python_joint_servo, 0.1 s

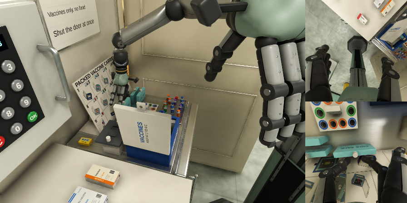R joints 81 66 -115 59 -57 17 33, 487 -621 116, 4 6 -100, 57 82 7, 26, tips 0 -22 145, 23 95 135, 0 21 147, -23 100 132. L joints 133 23 -96 115 -84 40 -88, 406 61 526, 0 0 -100, 0 -100 0, 126, tips 0 76 145, 23 -74 147, 0 -74 147, -23 -74 147. Torso joints 935. Base. Camera 595 230 665, -26 -78 -57, -95 31 1
right.servo_j([1.413, 1.147, -2.007, 1.025, -0.990, 0.289, 0.574])
right.gripper.move(0.026)
right.move_thumb(0.000, -0.022, 0.145)
right.move_index(0.023, 0.095, 0.135)
right.move_middle(0.000, 0.021, 0.147)
right.move_ring(-0.023, 0.100, 0.132)
left.servo_j([2.316, 0.407, -1.667, 2.001, -1.464, 0.705, -1.542])
left.gripper.move(0.126)
left.move_thumb(0.000, 0.076, 0.145)
left.move_index(0.023, -0.074, 0.147)
left.move_middle(0.000, -0.074, 0.147)
left.move_ring(-0.023, -0.074, 0.147)
torso.move(0.935)
base.move(0.000, 0.000, 0.000)

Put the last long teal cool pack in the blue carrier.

right.servo_j([1.391, 1.133, -2.006, 1.002, -0.973, 0.299, 0.573])
right.move_thumb(0.000, -0.023, 0.144)
right.move_index(0.023, 0.100, 0.131)
right.move_middle(0.000, 0.021, 0.146)
right.move_ring(-0.023, 0.103, 0.129)
left.servo_j([2.316, 0.406, -1.668, 1.999, -1.464, 0.704, -1.543])
